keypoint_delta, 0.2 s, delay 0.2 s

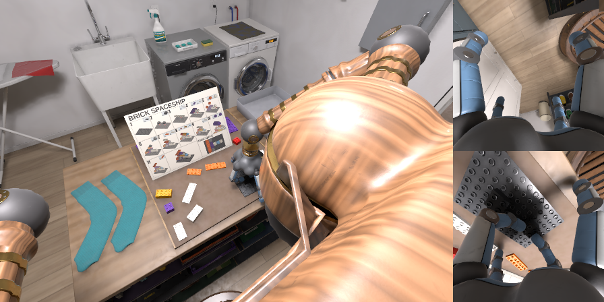R 89 775 524, 0 100 0, -88 0 -48, 25, tips 0 -22 163, 116 0 177, 0 23 163, -116 0 177. L -705 601 -106, 0 100 0, 65 0 76, 195, tips 0 110 179, 110 0 179, 0 -110 179, -110 0 179. Base. Head -50 48. Camera 1668, 0 75 66, 100 0 0

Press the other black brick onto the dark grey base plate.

R500501500504500502495500497t500496499i500500500m500503499r500500500 L500500499500499501500500501 B500500500
